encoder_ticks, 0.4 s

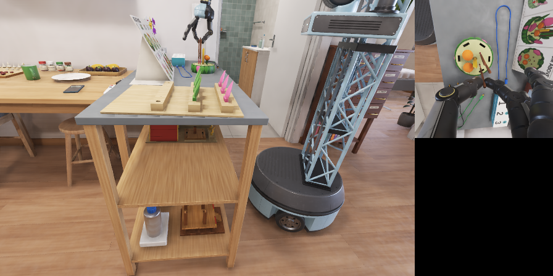R joints -1 35 -3 109 7 30 -33, 722 -4 1031, 12 3 -99, 89 43 12, 0, tips 0 -14 175, 30 94 176, 0 10 178, -30 94 176. Torso joints 625. Base. Camera 262 1193 1072, 27 -83 -48, -94 -33 5
2034,2444,2015,3285,2127,2388,1678,0,0,-14,175,30,94,176,0,10,178,-30,94,176,625,0,0,2048

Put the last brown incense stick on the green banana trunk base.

2036,2452,2017,3286,2128,2378,1677,0,0,-2,171,30,94,177,0,-8,170,-30,94,176,625,0,0,2048
